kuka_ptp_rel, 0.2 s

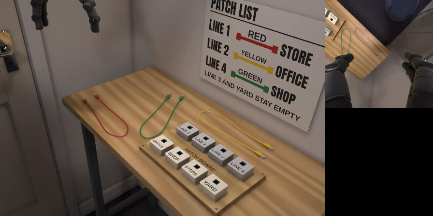R joints -21 138 28 123 -62 35 63, 607 -363 311, 0 0 -100, 1 100 0, 139, tips 0 -82 177, 15 80 179, -15 80 179. Torso joints 656. Base. Camera -202 -790 605, 82 15 -55, 19 -98 1

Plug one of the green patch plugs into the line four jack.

PTP_REL {A1 -0.89, A2 -1.52, A3 -1.26, A4 -0.93, A5 -0.35, A6 -1.75, A7 -1.41}
GRIP(123.8)
SET_thumb({thumb_x 0.0, thumb_y 6.3, thumb_z -0.6})
SET_index({index_x 0.0, index_y -8.6, index_z -0.6})
SET_middle({middle_x 0.0, middle_y -8.6, middle_z -0.6})
